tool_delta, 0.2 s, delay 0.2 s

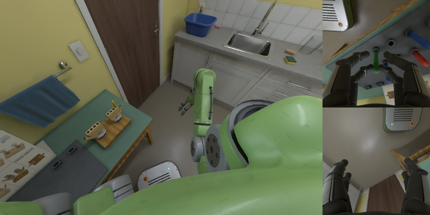R 195 588 378, 0 100 0, -93 0 -36, 126, tips 18 -74 147, 18 74 147, -18 74 147, -18 -74 147. L -535 708 -191, -9 97 23, -93 0 -38, 32, tips 19 24 147, 18 -24 147, -18 -13 147, -18 13 147. Base. Camera 806, 0 84 55, 100 0 0

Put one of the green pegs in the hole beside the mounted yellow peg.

Ri500500500m500500500r500500500 L488500474500500500501t500500500i500500500m500513495r500487495 B500500500
